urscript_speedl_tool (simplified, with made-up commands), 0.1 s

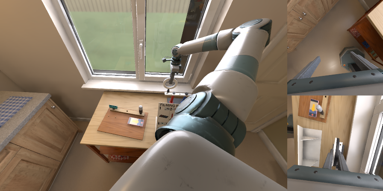R 224 553 677, -1 100 0, 11 0 99, 17. L -527 614 -82, 0 100 0, 63 0 78, 128. Base. Head -51 47. Camera 1672, 0 73 68, 100 0 0

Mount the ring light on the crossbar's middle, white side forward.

right: speedl(in_tool([-0.221, 0.070, -0.009, -0.02, -0.07, -0.04]), a=5)
right: rq_move(254)
left: speedl(in_tool([0.000, 0.000, 0.000, 0.00, 0.00, 0.00]), a=5)
left: rq_move(0)
set_base([0.000, 0.000, 0.00])
set_head([0.00, 0.00])
